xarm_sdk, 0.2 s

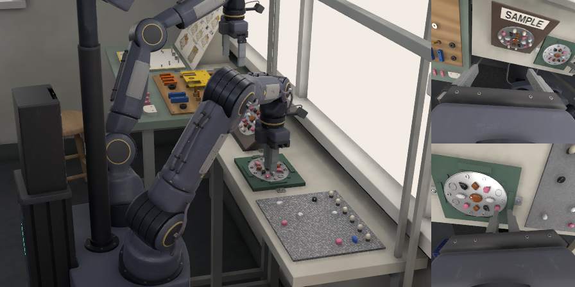R 453 -8 56, 0 0 -100, 8 -100 0, 17. L 491 351 259, 0 0 -100, 0 -100 0, 110. Base. Camera -296 -1476 857, 34 85 -41, 93 -37 1
right.set_servo_cartesian([453.1, -7.9, 56.0, -179.8, 0.2, 4.5])
right.set_gripper_position(134)
left.set_servo_cartesian([491.3, 351.4, 258.9, 179.9, 0.1, 0.0])
left.set_gripper_position(850)
base.move(0.0, 0.0, 0.0)

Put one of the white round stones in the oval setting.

right.set_servo_cartesian([451.3, -52.7, 60.5, -179.9, 0.2, 0.2])
right.set_gripper_position(187)
left.set_servo_cartesian([491.4, 351.2, 258.9, 180.0, 0.1, 0.0])
base.move(0.2, 0.0, 0.0)
